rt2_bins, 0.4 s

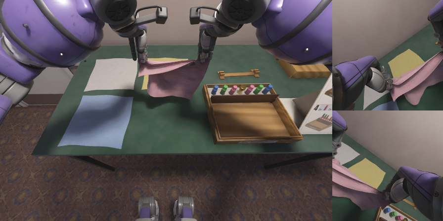R 526 -118 1032, 0 0 -100, 100 1 0, 0, tips 14 38 125, 21 50 125, 4 50 125, -13 47 122. L 523 74 1032, 0 0 -100, -100 -1 0, 0, tips 15 -37 125, 22 -49 125, 4 -50 125, -13 -47 122. Base. Head 0 58. Camera 156 0 1295, 53 0 -85, 0 -100 0

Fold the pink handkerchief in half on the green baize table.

0 163 134 122 128 128 127 255 128 128 128 128 128 128 128 128 128 128 128 128 165 134 124 128 127 127 255 128 128 128 128 128 128 128 128 128 128 128 128 128 128 128 128 128
